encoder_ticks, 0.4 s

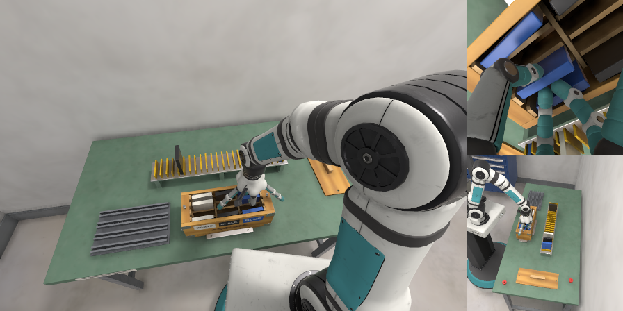R joints -29 12 135 0 34 15, 381 179 126, 0 0 -100, 97 25 0, 17, tips 0 -17 147, 112 -36 129, 9 12 146, -9 13 146, -112 -36 130. Torso joints 667. Base. Camera 16 196 826, 61 7 -79, 12 -99 0
1717,2179,3580,2048,2433,2215,17,0,-17,147,112,-36,129,9,12,146,-9,13,146,-112,-36,130,667,0,0,2048

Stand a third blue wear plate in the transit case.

1717,2180,3579,2047,2434,2215,0,0,-12,147,112,-36,129,7,9,147,-7,9,146,-112,-37,130,667,0,0,2048
